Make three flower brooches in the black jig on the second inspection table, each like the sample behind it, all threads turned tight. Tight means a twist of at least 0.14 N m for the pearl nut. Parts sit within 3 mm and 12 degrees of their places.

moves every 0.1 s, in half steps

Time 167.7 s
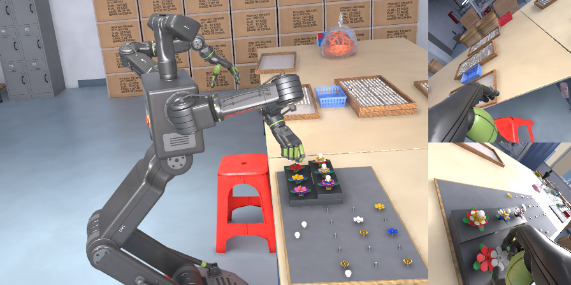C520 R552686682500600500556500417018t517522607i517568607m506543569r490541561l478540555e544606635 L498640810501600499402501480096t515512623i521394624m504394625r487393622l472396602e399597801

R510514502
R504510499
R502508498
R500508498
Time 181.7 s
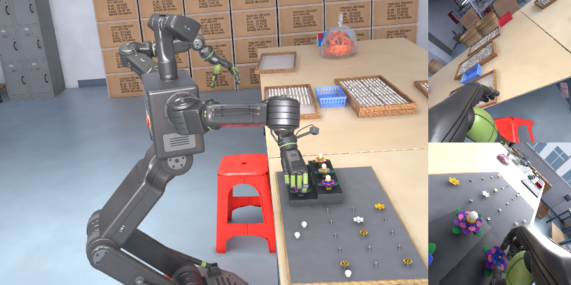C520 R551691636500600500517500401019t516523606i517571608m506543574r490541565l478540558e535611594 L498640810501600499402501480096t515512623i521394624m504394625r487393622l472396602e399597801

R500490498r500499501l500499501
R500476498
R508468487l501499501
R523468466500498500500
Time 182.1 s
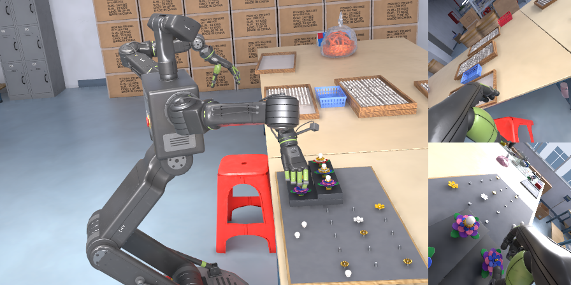C520 R551687635500600500517500401019t516523606i517571608m506543574r490540566l478539559e534609592 L498640810501600499402501480096t515512623i521394624m504394625r487393622l472396602e399597801

R540476445502496500500
R554488427502494500500
R559500418500492500500
R561508418498492500500e470498464
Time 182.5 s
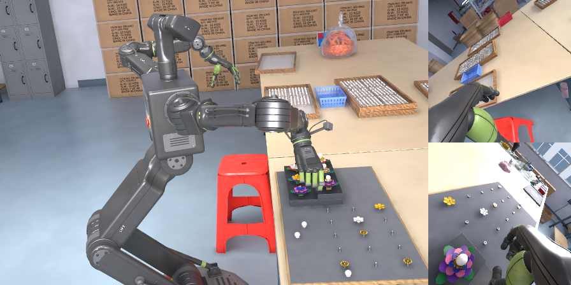C520 R562684620500600501521501402019t516523606i517571608m506543574r490540566l479539560e526608582 L498640810501600499402501480096t515512623i521394624m504394625r487393622l472396602e399597801

R561516422498492500500
R559524424500492498500
R557530423500494498500e482530476
R555532423500494500500e485532480
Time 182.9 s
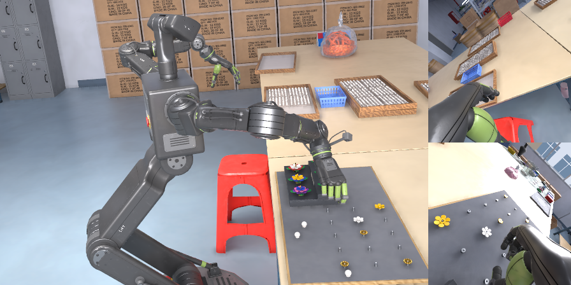C520 R575689604500600500527500404019t516523606i517571608m506543574r490540566l479539560e521611576 L498640810501600499402501480096t515512623i521394624m504394625r487393622l472396602e398597801

R550528432500494500500
R541522447500494498500
R526512468
R510504488
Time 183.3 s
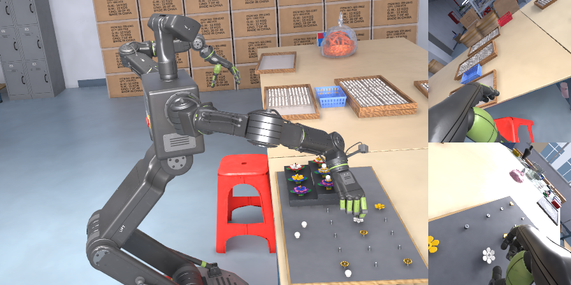C520 R584694592499600500530501405019t516523606i517571608m506543574r490540566l479539560e520614574 L498639810501600499402501480096t515512623i521394624m504394625r487393622l472396602e398597801

hold
hold
hold
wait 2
R500500502
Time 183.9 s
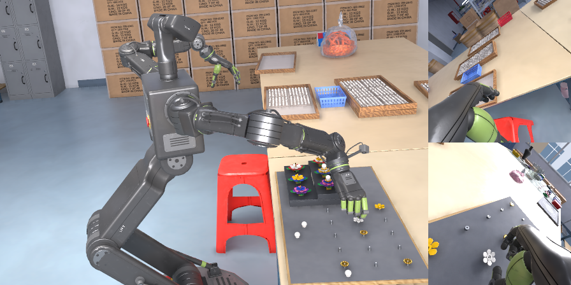C520 R585694592500600500530500405019t516523606i517571608m506543574r490540566l479539560e520614574 L498639810501600499402501480096t515512623i521394624m504394625r487393622l472396602e399597801

hold
hold
hold
R506506499
R512514500
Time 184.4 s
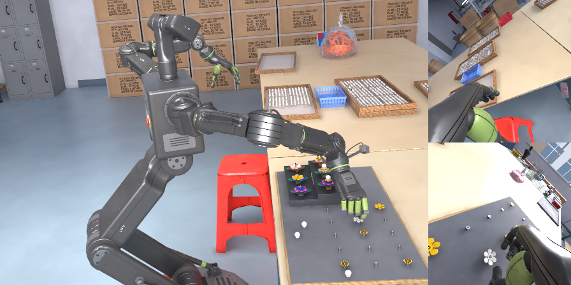C520 R585695592500600500530500405019t516523606i517571608m506543574r490540566l479539560e521615575 L498639810501600499402501480096t515512623i521394624m504394625r487393622l472396602e399597801

R512520500
R510520500
R504518501
R500516498
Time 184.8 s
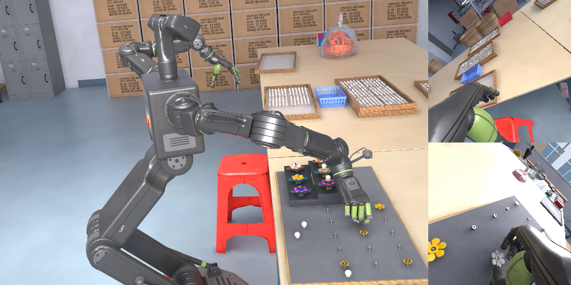C520 R587699592500600500530500405019t516523606i517571608m506543574r490540566l479539560e523616577 L498640810501600499402501480096t515512623i521394624m504394625r487393622l472396602e399597801

R500508498
hold
hold
Rt501505500i500495500
hold
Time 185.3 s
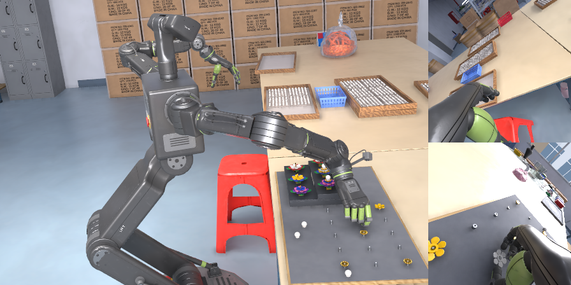C520 R587700592500600500530500405018t516524606i517570608m506543574r490540566l479539560e523617577 L498640810501600499402501480096t515512623i521394624m504394625r487393622l472396602e399597801

Ri501495500
Rt500498500i501495500
Rt500497500i501495500
Rt500499499i500499499
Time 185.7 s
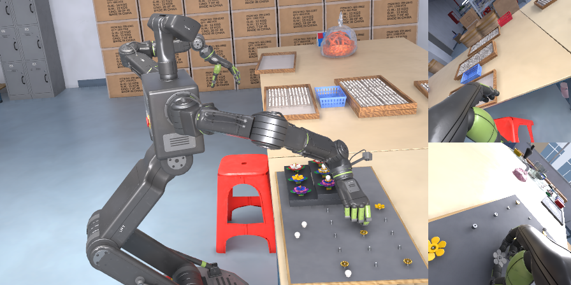C520 R587700592500600500530500405014t517524607i518564608m506543574r490540566l479539560e523617577 L498640810501600499402501480096t515512623i521394624m504394625r487393622l472396602e399597801

Rt500502499m500500498r500501498l500500498
Rt500504499i500499499m500500497r500500497
Rm500500497l500500497
Rm500500497r500500497
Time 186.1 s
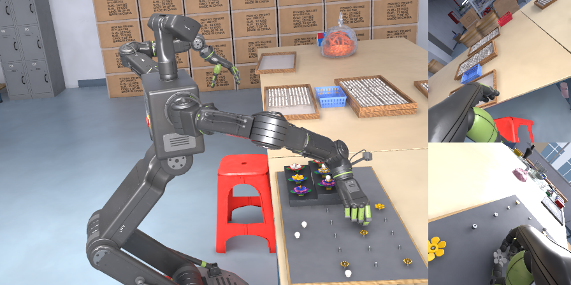C520 R587700592500600500530500405012t517527606i518565607m506543571r491540563l479539557e523617577 L498640810501600499402501480096t515512623i521394624m504394625r487393622l472396602e399597801

Rl500501498
Rm500500498
R500492500r499501499
R500482500
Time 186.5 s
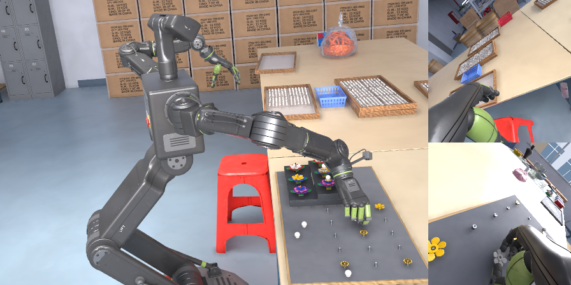C520 R587699592500600500530500405012t517527606i518565608m506543569r490541561l479540555e523617577 L498640810501600499402501480096t515512623i521394624m504394625r487393622l472396602e399597801

R500474500
R496468503
R485466522
R473464549500502500500
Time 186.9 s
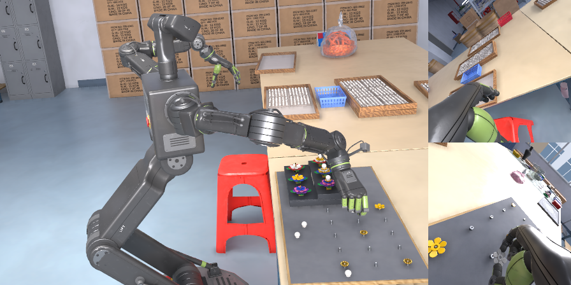C520 R585693596500600500530500405012t517527606i518565608m506543568r490541561l478540555e522614576 L498639810501600499402501480096t515512623i521394624m504394625r487393622l472396602e399597801

R463458566500504500500
R457452577500506500500e513474516
R455450579500506500500
R453452580500506502500
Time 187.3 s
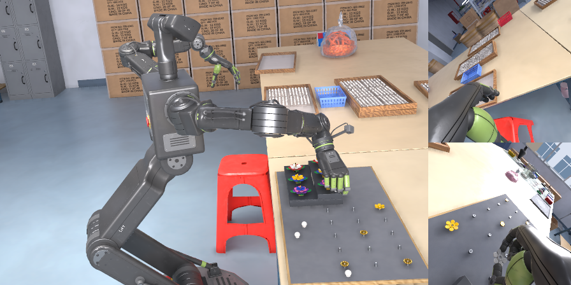C520 R576682612501600500526500404012t517527606i518565608m506543568r490541561l478540555e524610579 L498640810501600499402501480096t515512623i521394624m504394625r487393622l472396602e399597801

R452466582500506502500
R450482586
R449494589500504502500
R449500591500506502500e539492561
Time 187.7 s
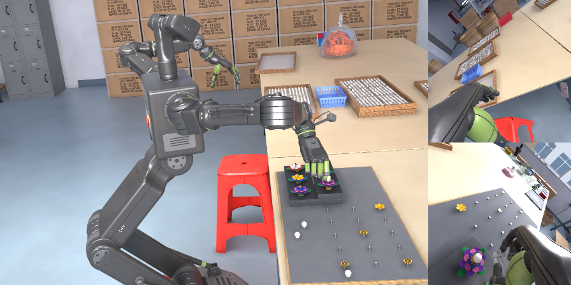C520 R564679631500600500523500403012t517527606i518565608m506543568r490541561l478540555e531608588 L498640810501600499402501480096t515512623i521394624m504394625r487393622l472396602e399597801

R451504590500506502500e540476575
R451508588500506500500e538482581
R450516586500506500500e534480592
R451524580502506502500e527490589
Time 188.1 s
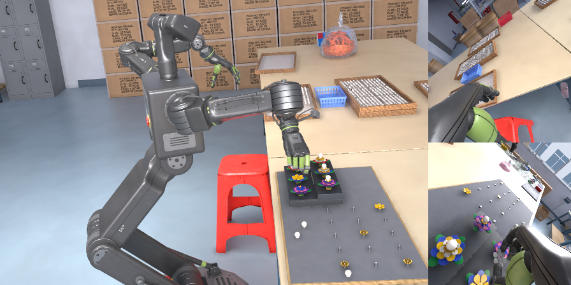C520 R553682651501600499518499402012t517527606i518565608m506543568r490541561l478540555e539604606 L498640810501600499402501480096t515512623i521394624m504394625r487393622l472396602e399597801

R461522564502504502500e520508568
R471516547
R485508522502502500500
hold
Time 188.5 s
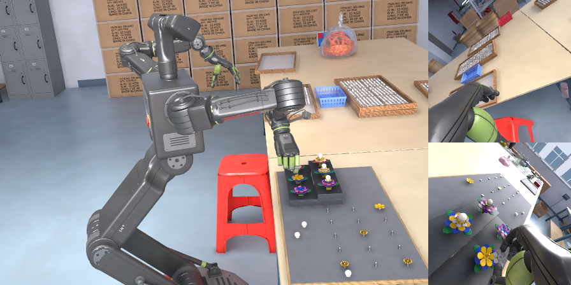C520 R548685659501600500516500401012t517527606i518565608m506543568r490541561l478540555e542605617 L498640810501600499402501480096t515512623i521394624m504394625r487393622l472396602e399597801

hold
R500498498500500502500
hold
hold
hold
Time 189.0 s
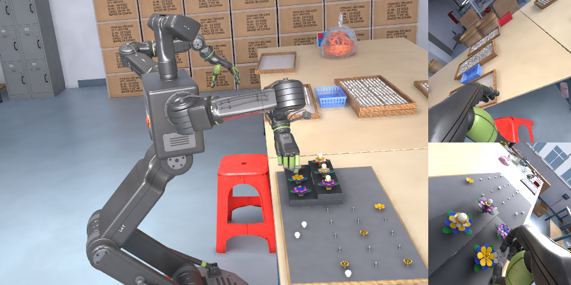C520 R548685659500600500516500401012t517527606i518565608m506543568r490541561l478540555e542605617 L498640810501600499402501480096t515512623i521394624m504394625r487393622l472396602e399597801

hold
hold
R501498496
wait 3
R510506499
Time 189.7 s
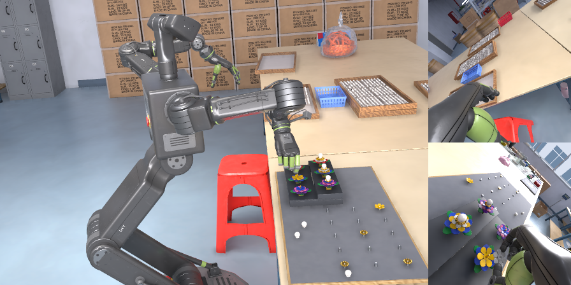C520 R548685659500600500516500401012t517527606i518565608m506543568r490541561l478540555e542605617 L498640810501600499402501480096t515512623i521394624m504394625r487393622l472396602e399597801

R518514497
R516516498
R512514498500500498500
R506512497
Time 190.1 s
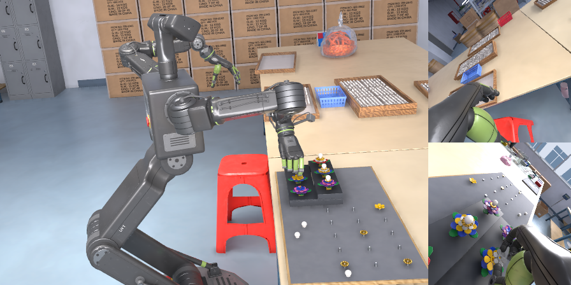C520 R552688659500600500516500401012t517527606i518565608m506543568r490541561l478540555e543607617 L498640810501600499402501480096t515512623i521394624m504394625r487393622l472396602e399597801

R502510498
R500508498
R500508498
R500508498
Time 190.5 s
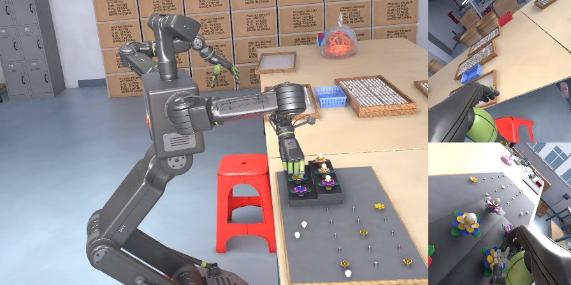C520 R552690659500600500516500401012t517527606i518565608m506543568r490541561l478540555e543609618 L498640810501600499402501480096t515512623i521394624m504394625r487393622l472396602e399597801

R500506498
hold
hold
hold
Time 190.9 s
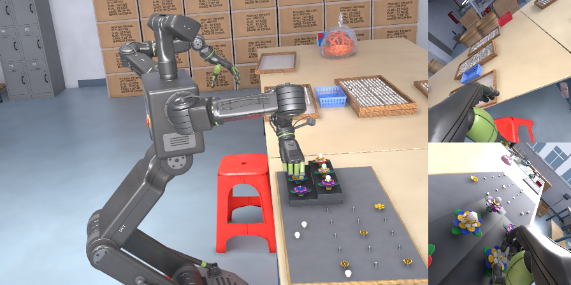C520 R552691659500600500516500401012t517527606i518565608m506543568r490541561l478540555e543609618 L498640810501600499402501480096t515512623i521394624m504394625r487393622l472396602e399597801

Ri500499500
Rt500500499i500499500
Rt500498500i500502500
Rt500495501i500504500
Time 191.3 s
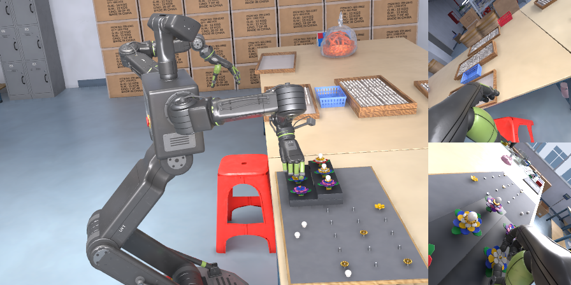C520 R552691659500600500516500401014t517526606i518566608m506543568r490541561l478540555e543609618 L498640810501600499402501480096t515512623i521394624m504394625r487393622l472396602e399597801

Rt499495500i499504499
Rt499498500i499504500m500500501r500500501l500500501
Rm500500503r500500502l500500502
Rm500500504r500499503
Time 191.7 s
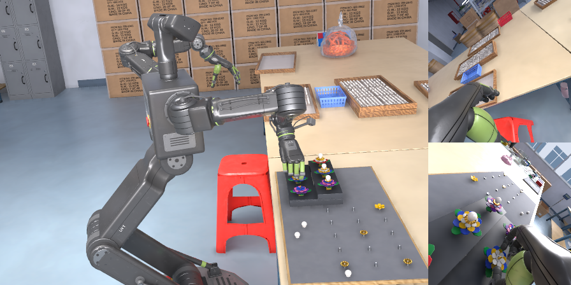C520 R552691659500600500516500401019t516523606i517571608m506543570r490541562l478540557e543609618 L498640810501600499402501480096t515512623i521394624m504394625r487393622l472396602e399597801

Rm500500504r500499503l500500502
Rr500500502
Rm500500502r500500502
Rl501500501
hold
R500492498l501499501
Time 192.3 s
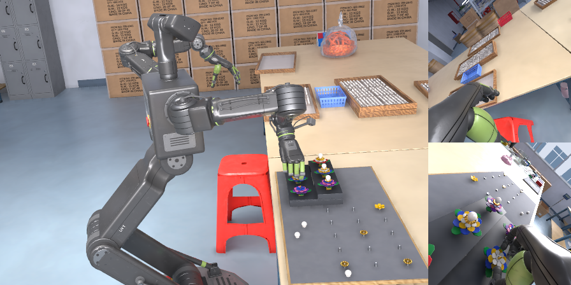C520 R552691659500600500516500401019t516523606i517571608m506543574r490540566l479540559e543609618 L498640810501600499402501480096t515512623i521394624m504394625r487393622l472396602e399597801

R500478498
R507464491
R523454476
R542454459500498502500
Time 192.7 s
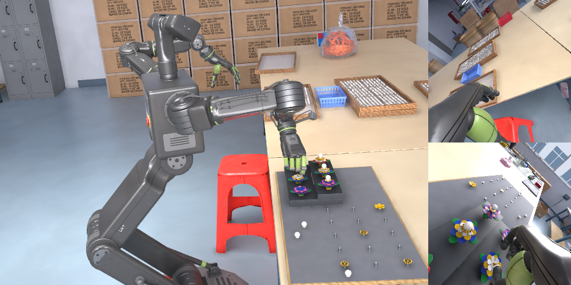C520 R554684657500600500516500401019t516523606i517571608m506543574r490540566l479539559e542605615 L498640810501600499402501480096t515512623i521394624m504394625r487393622l472396602e399597801

R558460443500496502500
R567472433500494500500
R573484431500494498500
R574492428500494498500
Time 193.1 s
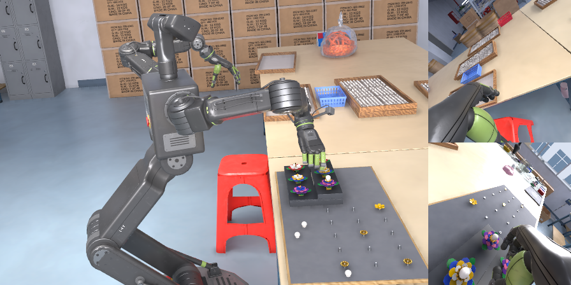C520 R569678644500600500520500402019t516523606i517571608m506543574r490540566l479539559e538602603 L498640810501600499402501480096t515512623i521394624m504394625r487393622l472396602e399597801

R574498430500494500500
R574502430500494500500
R572506429500494498500e491504479
R571518431500494498500
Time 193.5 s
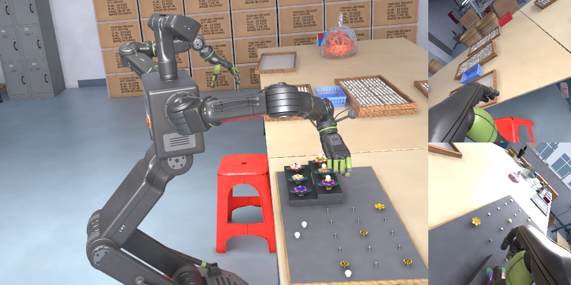C520 R585678629499600500525500403019t516523606i517571608m506543574r490540566l479539559e535603597 L498640810501600499402501480096t515512623i521394624m504394625r487393622l472396602e398597801

R567536435500494498500
R562550440500494498500
R560554442500494498500
R551550450e509542507
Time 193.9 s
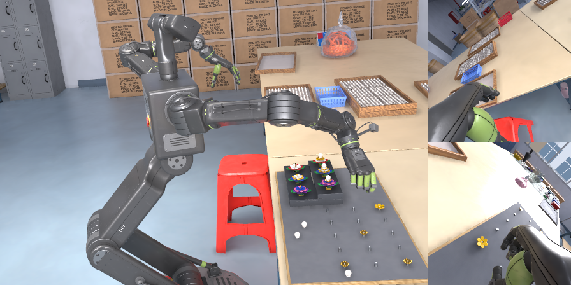C520 R599688615499600500529500404019t516523606i517571608m506543574r490540566l479539559e536609596 L498640810501600499402501480096t515512623i521394624m504394625r487393622l472396602e398597801

R541542462500496498500e509544507
R525526476e505530503
R511510490
hold
